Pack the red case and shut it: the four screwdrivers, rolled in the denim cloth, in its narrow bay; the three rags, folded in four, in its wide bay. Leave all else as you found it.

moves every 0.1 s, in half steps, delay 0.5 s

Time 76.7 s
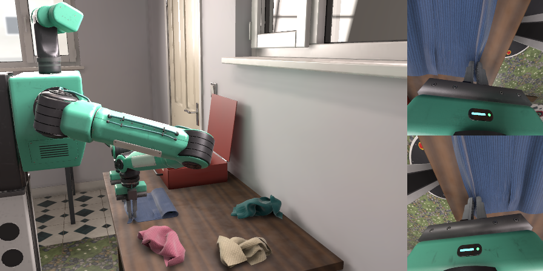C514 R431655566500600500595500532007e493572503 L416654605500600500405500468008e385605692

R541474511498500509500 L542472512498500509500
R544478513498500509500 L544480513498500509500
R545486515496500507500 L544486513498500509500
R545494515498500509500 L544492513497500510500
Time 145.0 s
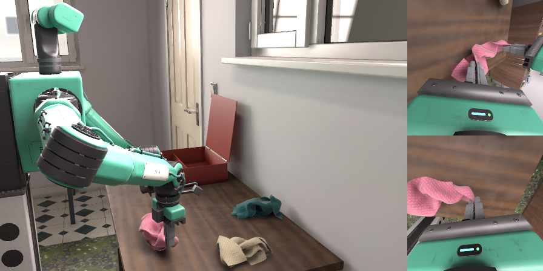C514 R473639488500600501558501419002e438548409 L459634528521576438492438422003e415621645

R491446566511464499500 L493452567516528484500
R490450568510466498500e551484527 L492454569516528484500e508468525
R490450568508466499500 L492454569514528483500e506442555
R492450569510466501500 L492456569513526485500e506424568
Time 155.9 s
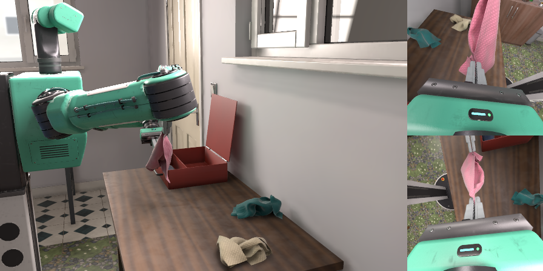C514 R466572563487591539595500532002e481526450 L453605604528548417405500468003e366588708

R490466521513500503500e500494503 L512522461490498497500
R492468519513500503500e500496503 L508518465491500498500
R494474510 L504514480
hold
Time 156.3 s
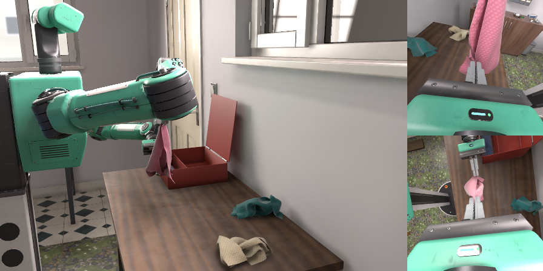C514 R465564568484587547595500532002e481526450 L456611594530534411405500468003e366599702

L496512502
hold
hold
L496510505506500502527
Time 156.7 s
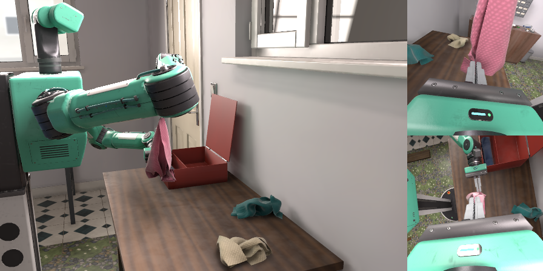C514 R463559572482583553595500532002e481524452 L459613586531524408405500468003e369608695

hold
R500492497
hold
hold
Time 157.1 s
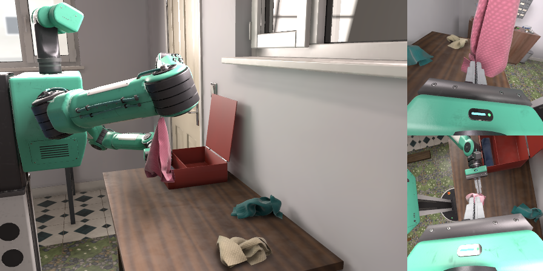C514 R463559573482583553595500532002e481524452 L459614585531523408405500468003e369609694

hold
hold
hold
hold
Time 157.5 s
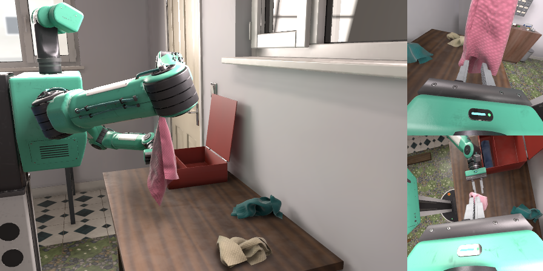C514 R463557572482582555595500532002e481524451 L459615586531526408405500468030e369609694

hold
hold
hold
hold
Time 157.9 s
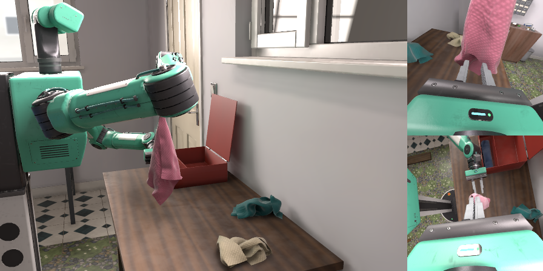C514 R463557572482582554595500532002e481524451 L459615586531526408405500468030e369608694

hold
hold
hold
hold
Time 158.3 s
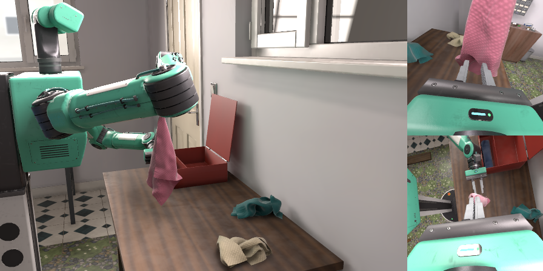C514 R463557572482582554595500532002e481524451 L459615586531526409405500468030e369608694

hold
hold
hold
hold
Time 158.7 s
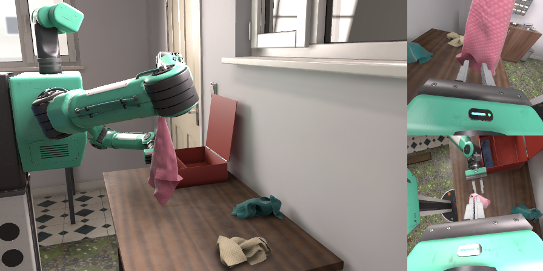C514 R463557572482582554595500532002e481524451 L459615586531526409405500468030e369608694

hold
hold
R497498500498488499500 L499498502
R497498500497476495500 L496498505498500499500
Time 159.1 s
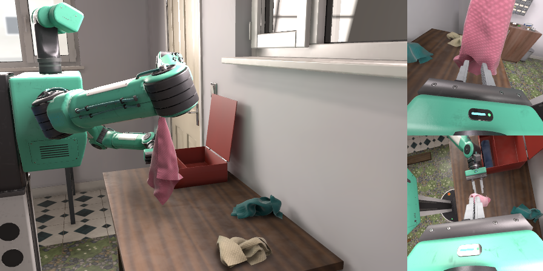C514 R463557572482582554595500532002e481524451 L459615586531526409405500468030e369608694

R497500500495472493500 L496500507
R494498500495470493500 L496498507
R494498500494468495500 L495498506498500499500
R497498500494466495500 L495498506498500499503
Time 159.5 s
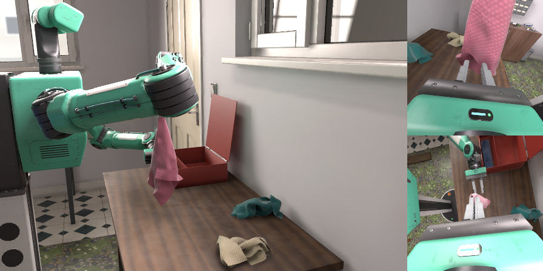C514 R463557572481582554594500533002e481524451 L459615586531526408405500468030e369608694

R497498500495466493500e514500530 L496498507
R497500497495466493500 L495498509497500500500
R497500497495464493500 L494498508
R496498499495462493500 L495496506498500499500
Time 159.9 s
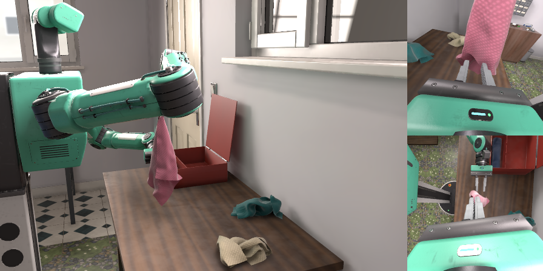C514 R463557573474585546584497553002e483525456 L459615588531525408405500468030e368608695

R497498500494464492500e513492537 L496496507
R500498500494466492500 L495498509498500499500
R498498499495466493500 L494498508
R498498499495466493500 L495498506
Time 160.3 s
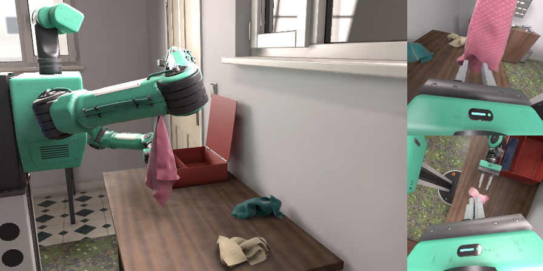C514 R463558573467588534567496574002e487525462 L458615590531523408405500468033e366609695

R500498497495466493500 L498498506498500499500
R500500497495468493500e507492529 L498498506
R500500497495472493500 L496498505
R500498497495476496500 L495498503
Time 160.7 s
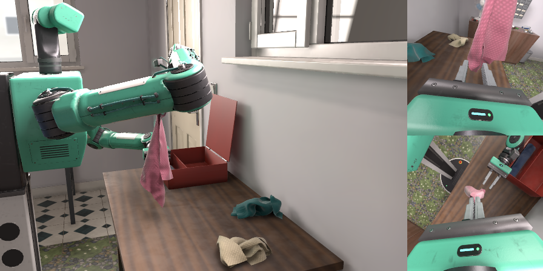C514 R463557573464591521544497590002e489524470 L457615591531522408405500468033e364608696

R498498499497484497500 L496498502
hold
hold
hold
